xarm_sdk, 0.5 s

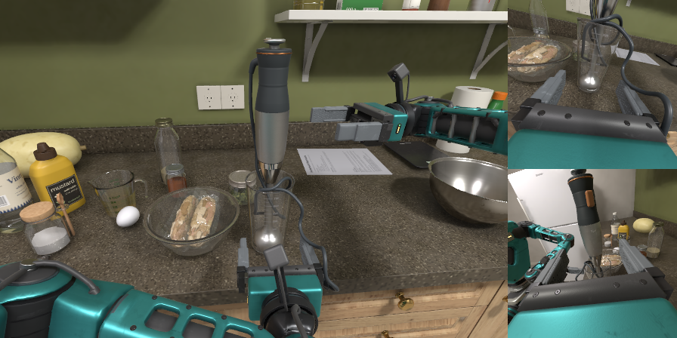R 577 -189 263, -12 99 3, 99 12 0, 94. L 466 -76 78, 99 -4 -13, -4 -100 0, 94. Camera 131 -9 408, 88 -8 -46, -10 -100 0
right.set_servo_cartesian([577.1, -188.6, 263.3, -4.5, -88.1, -78.6])
right.set_gripper_position(850)
left.set_servo_cartesian([466.0, -75.7, 77.8, -177.9, -82.5, -4.5])
left.set_gripper_position(850)

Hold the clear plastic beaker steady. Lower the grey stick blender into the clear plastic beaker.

right.set_servo_cartesian([576.9, -188.6, 263.3, -4.8, -88.1, -78.2])
left.set_servo_cartesian([465.0, -56.1, 82.4, -126.3, -77.2, -56.8])
